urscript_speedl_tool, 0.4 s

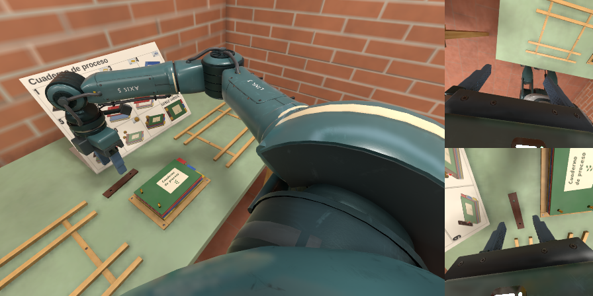R -292 382 346, 1 100 0, 87 -1 -50, 56. L -390 143 -149, 0 100 0, 59 0 81, 110. Base. Head -54 43. Camera 465, 0 68 73, 100 0 0

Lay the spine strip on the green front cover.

speedl(in_tool([-0.004, -0.006, 0.023, 0.01, -0.01, 0.00]), a=5) # right
rq_move(173) # right
speedl(in_tool([0.000, 0.000, 0.000, 0.00, 0.00, 0.00]), a=5) # left
rq_move(0) # left
set_base([0.000, 0.000, 0.000])
set_head([0.00, 0.00])
